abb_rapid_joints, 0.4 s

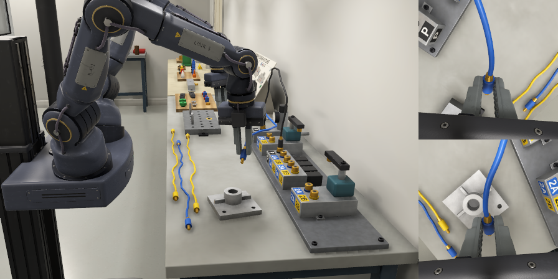R joints 22 26 26 95 -33 61 -51, 494 -261 1015, 9 5 -99, 92 -39 6, 14. L joints -11 26 -8 95 -17 57 -46, 492 205 1014, 7 -5 -100, -85 -53 -3, 14. Torso joints 541. Base. Camera 322 -1176 1364, 9 94 -33, 100 -9 0
T_ROB_R: MoveAbsJ [21.8,25.8,26.2,94.5,-32.8,61.1,-50.7], vmax, fine, tool0;
T_ROB_R: g_MoveTo 14.3;
T_ROB_L: MoveAbsJ [-10.9,26.4,-8.1,94.9,-16.5,56.9,-46.2], vmax, fine, tool0;
T_ROB_L: g_MoveTo 13.8;
Set_torso [541.4];
Set_base [0.0,0.0,0.0];

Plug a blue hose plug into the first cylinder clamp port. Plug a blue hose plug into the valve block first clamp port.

T_ROB_R: MoveAbsJ [26.3,19.4,29.1,103.0,-21.6,48.3,-45.4], vmax, fine, tool0;
T_ROB_R: g_MoveTo 0.1;
T_ROB_L: MoveAbsJ [-6.4,18.3,-6.4,104.1,-7.6,44.9,-45.5], vmax, fine, tool0;
T_ROB_L: g_MoveTo 0.3;
Set_base [0.0,0.2,0.0];
